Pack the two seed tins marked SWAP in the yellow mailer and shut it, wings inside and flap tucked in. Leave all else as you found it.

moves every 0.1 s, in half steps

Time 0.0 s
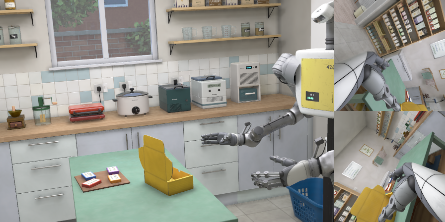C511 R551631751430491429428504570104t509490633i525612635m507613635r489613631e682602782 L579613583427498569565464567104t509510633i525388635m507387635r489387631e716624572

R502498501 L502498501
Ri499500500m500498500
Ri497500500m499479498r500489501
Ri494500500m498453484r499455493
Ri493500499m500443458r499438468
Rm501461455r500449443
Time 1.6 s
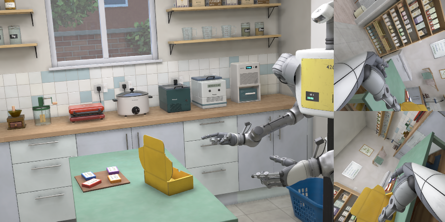C511 R551631751430491429428504570073t509490633i517612634m507547580r489544571e683602782 L579613583427498569565464567081t509510633i519387634m505438615r487435621e716624572

Lm502515469r502522452
hold
Lm500501493r500500492
hold
Lm500500497
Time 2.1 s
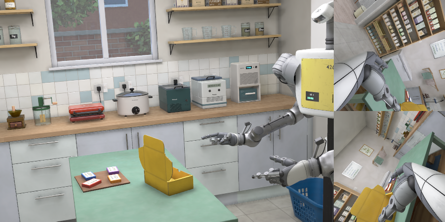C511 R551631751430491429428504570073t509490633i517612634m507547580r489544571e683602782 L579613583427498569565464567073t509510633i517389635m506453581r489457572e716624572

B499498501
B497492502
B495485504
B492478506
B490471509
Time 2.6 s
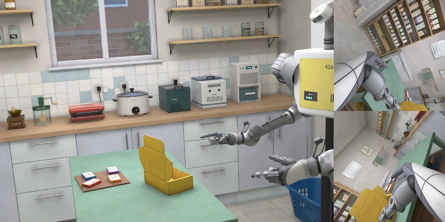C511 R549631754431491428428504569073t509490633i517612634m507547580r489544571e680602787 L578613586427497568564464568073t509510633i517389635m507453580r489457571e715624578

B488464511
B486458512
B483453513
B482447515
B480442517
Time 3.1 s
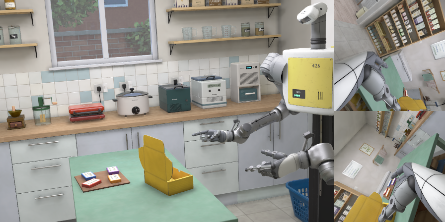C511 R539631771434491425425504566073t509490633i517612634m507547580r489544571e668602809 L576613604424498565561464571073t509510633i517389635m507453580r489457571e713624601

B479438518
B478435519
B477432520
B476430520
B476428521
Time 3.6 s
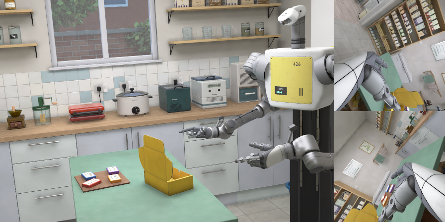C511 R524631792439491421421504561073t509490633i517612634m507547580r489544571e648602841 L570613628420498560556464574073t509510633i517389635m507453580r489457571e707624637

B476427521
B475426521
B475427521
B476428521
B477430520
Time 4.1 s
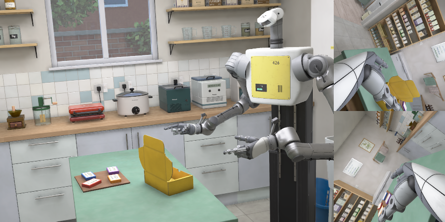C511 R501631820446491417416505554073t509490633i517612634m507547580r489544571e624602875 L561613660415498553550464579073t509510633i517389635m507453580r489457571e698624676

B477433519
B478436519
B479441518
B481445516
B483450514
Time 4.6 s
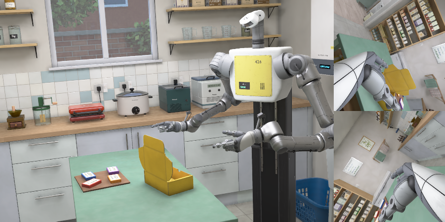C511 R483631838451491414413505549073t509490633i517612634m507547580r489544571e601602903 L553613683412498548545464582073t509510633i517389635m507453580r489457571e688624709

B485455513
B487461511
B489467510
B491474508
B493481506
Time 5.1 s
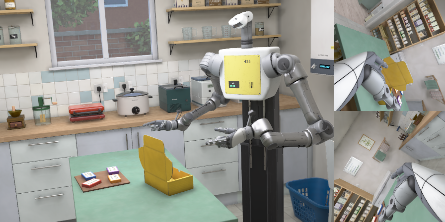C511 R470631850454491412411505545073t509490633i517612634m507547580r489544571e586602919 L546613698410498544542464583073t509510633i517389635m507453580r489457571e680624728

B495488503
hold
hold
hold
hold
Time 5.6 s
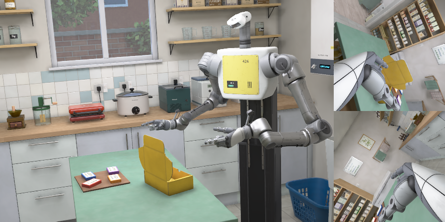C511 R468631852455491411411504545073t509490633i517612634m507547580r489544571e584602921 L545613700410498543541464584073t509510633i517389635m507453580r489457571e679624731

hold
hold
hold
hold
hold
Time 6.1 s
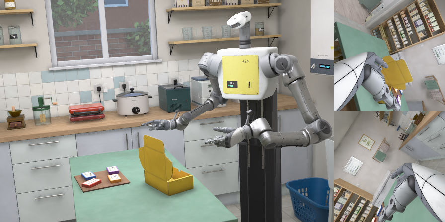C511 R468631853455491411411505545073t509490633i517612634m507547580r489544571e584602921 L545613701410498543541464584073t509510633i517389635m507453580r489457571e679624731

hold
hold
hold
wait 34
R503486495502498513500t501505501i500491502 L495482490495502497500t501495501i500503501
R506472487505498526500t501508501i499488502 L488464478490504494500t501492501i499507501
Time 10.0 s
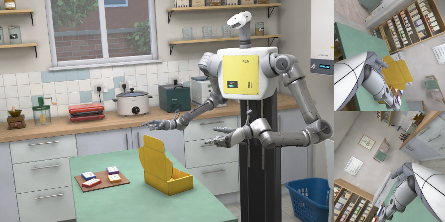C511 R468630852456490411410502544071t509491633i517610635m507547580r489544571e583601922 L545612700410499544541464584071t509509633i517390635m507453580r489457571e679624730

R506464483507496535500t502510500i500487501 L476442462484506488500t502490500i500509500
R507462481506496539500t502510500i500489500 L471430452479508485500t502490500i500510500
R509452475508496547500t502510500i500497500 L468420445476508483500t502490500i500509500
R509446470509496557500t501504500i500497500 L468420445476508483500t502490500i500510500
R508440465510498567500i500501500 L469418448476508483500t500496500i500503500e451430416
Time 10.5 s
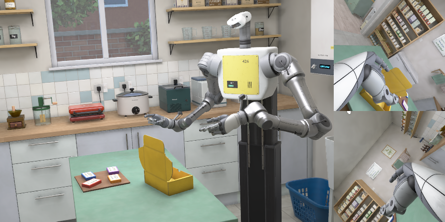C511 R470619846464482409416465541048t511507634i516595636m507547580r489544571e574602923 L537596688414518548543474586046t512492634i516407636m507453580r489457571e670611709

R507440462509500574500t500508500i500491500m500500499r500500499 L469418448476508483500t501483499i501516499m500500497r500499498e450426422
R504442460509502576500t500501500i500500499m500500499r500499500 L468416450476508483500t500499500i500501500m500500499r500499500e449420426
R502446459510504579500t500505500i500496500 L467418447476508483500t500498500i500502500m500500501r500500501e448416432
R498450457510508579500t500498500i500503500m500500501r500500501 L468418450476508483500t499504500i499496500
R497452456508510578500 L469418448476506483500
